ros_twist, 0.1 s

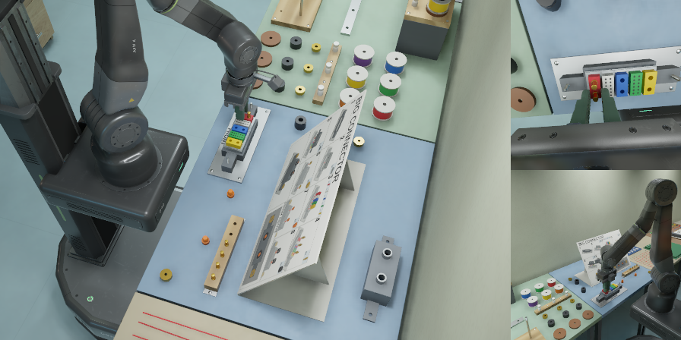R 296 188 70, 0 0 -100, -2 -100 0, 16. Base. Camera 604 -683 1188, -17 53 -83, 95 30 0

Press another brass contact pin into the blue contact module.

twist: {linear: {x: 0.003, y: -0.016, z: 0.077}, angular: {x: 0.00, y: 0.00, z: 0.00}}
gripper: {position: 0.021}
cmd_vel: {linear: {x: 0.000, y: 0.000}, angular: {z: 0.00}}
